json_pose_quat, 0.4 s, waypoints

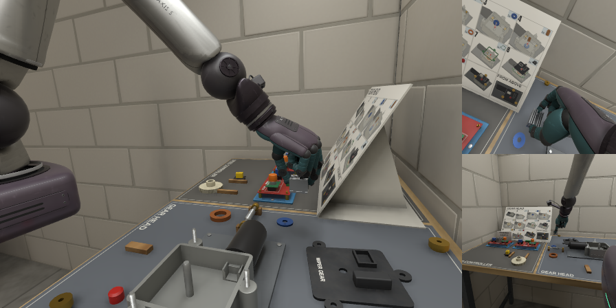R 398 -409 103, 25 5 -97, 21 -98 1, 17, tips 15 24 124, 15 66 125, 7 45 63, -10 42 56, -22 42 51. Camera -50 -573 263, 79 57 -22, 57 -82 -7
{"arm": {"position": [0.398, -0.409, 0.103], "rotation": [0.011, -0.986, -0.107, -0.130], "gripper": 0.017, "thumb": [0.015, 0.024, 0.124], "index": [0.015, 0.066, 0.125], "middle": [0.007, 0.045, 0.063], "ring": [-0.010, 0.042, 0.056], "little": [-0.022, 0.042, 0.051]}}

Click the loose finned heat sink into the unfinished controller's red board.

{"arm": {"position": [0.454, -0.322, 0.103], "rotation": [0.015, -0.985, -0.111, -0.131], "gripper": 0.001, "thumb": [0.016, 0.039, 0.121], "index": [0.017, 0.052, 0.121], "ring": [-0.011, 0.042, 0.056], "little": [-0.021, 0.041, 0.051]}}
